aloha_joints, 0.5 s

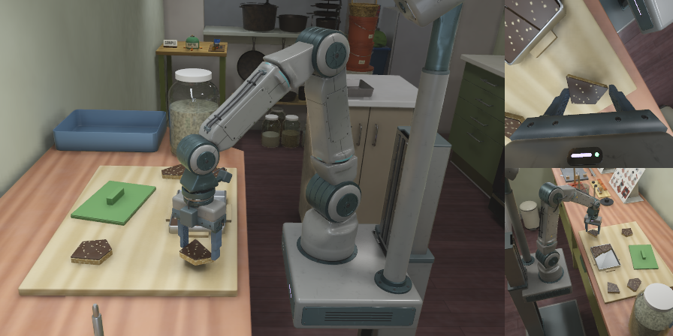R joints -26 7 4 121 0 52 153, 392 193 67, 0 1 -100, -84 54 1, 75. Torso joints 557. Base. Camera 320 1038 649, -4 -91 -41, -100 3 3
[-0.452, 0.124, 0.076, 2.108, -0.002, 0.911, 2.672, 0.68, 0.557, 0.000, 0.000, 0.000]

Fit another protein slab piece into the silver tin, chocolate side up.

[-0.326, 0.077, 0.053, 2.102, 0.003, 0.968, 1.904, 0.67, 0.557, 0.000, 0.000, 0.000]
